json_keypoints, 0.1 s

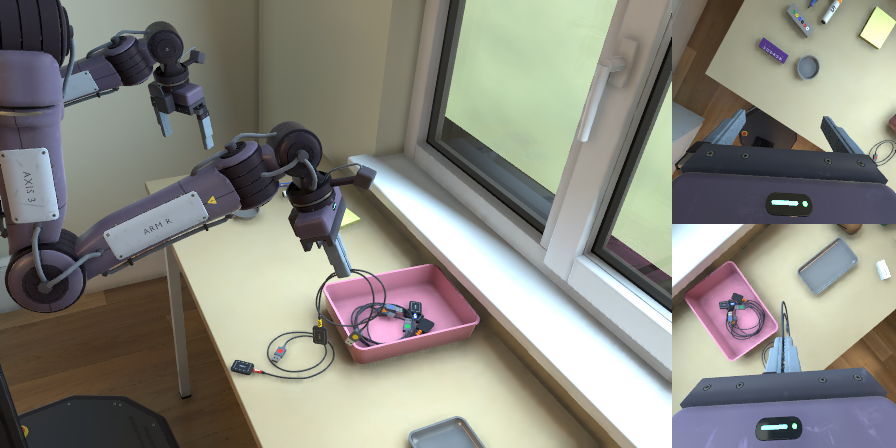R 436 -402 233, 28 -29 -91, -67 -74 3, 2. L 399 151 215, 15 -1 -99, 42 -90 8, 110. Base. Camera -10 -1004 822, 48 68 -56, 84 -54 7
{"right": {"points": [402.0, -366.8, 343.0, 443.5, -393.8, 233.2, 428.7, -409.9, 233.7]}, "left": {"points": [380.4, 153.0, 333.5, 426.2, 92.6, 220.0, 371.6, 210.1, 209.9]}, "base": [0.0, 0.0, 0.000]}

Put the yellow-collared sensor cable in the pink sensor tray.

{"right": {"points": [435.5, -364.3, 351.2, 479.4, -389.7, 242.0, 467.8, -406.0, 242.9]}, "left": {"points": [381.0, 152.9, 333.4, 426.8, 92.6, 219.9, 372.1, 210.1, 209.8]}}
